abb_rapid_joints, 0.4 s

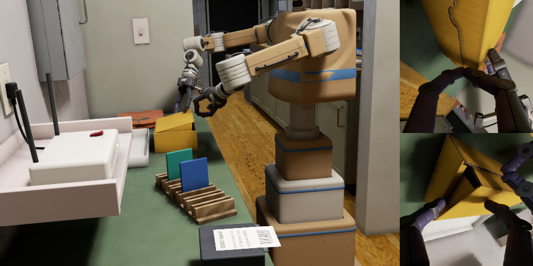R joints 80 35 -81 101 -56 -9 35, 466 -85 101, 29 55 -79, -47 80 38, 59, tips 0 -41 146, 0 35 147. L joints 77 15 -98 116 -34 -56 -38, 401 -57 100, 58 -57 -58, 71 -1 71, 0, tips 0 3 142, 0 -7 144. Torso joints 465. Base. Camera 493 1617 484, -5 -96 -27, -100 7 -6
T_ROB_R: MoveAbsJ [80.2,35.0,-81.0,101.3,-55.6,-9.2,35.2], vmax, fine, tool0;
T_ROB_R: g_MoveTo 59.3;
T_ROB_R: Set_thumb [0.0,-40.5,146.5];
T_ROB_R: Set_index [0.0,35.4,146.7];
T_ROB_L: MoveAbsJ [76.9,14.9,-97.7,116.4,-34.0,-56.1,-38.0], vmax, fine, tool0;
T_ROB_L: g_MoveTo 0.0;
T_ROB_L: Set_thumb [0.0,2.5,141.7];
T_ROB_L: Set_index [0.0,-7.3,144.5];
Set_torso [465.3];
Set_base [0.0,0.0,0.0];

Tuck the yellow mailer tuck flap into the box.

T_ROB_R: MoveAbsJ [87.3,22.1,-89.5,109.1,-70.6,-32.7,47.3], vmax, fine, tool0;
T_ROB_R: g_MoveTo 43.6;
T_ROB_R: Set_thumb [0.0,-36.4,146.1];
T_ROB_R: Set_index [0.0,37.7,146.4];
T_ROB_L: MoveAbsJ [83.7,23.5,-91.0,121.1,-49.5,-40.7,-23.2], vmax, fine, tool0;
T_ROB_L: g_MoveTo 10.2;
T_ROB_L: Set_thumb [0.0,14.0,144.7];
T_ROB_L: Set_index [0.0,-13.3,147.5];
Set_torso [466.5];
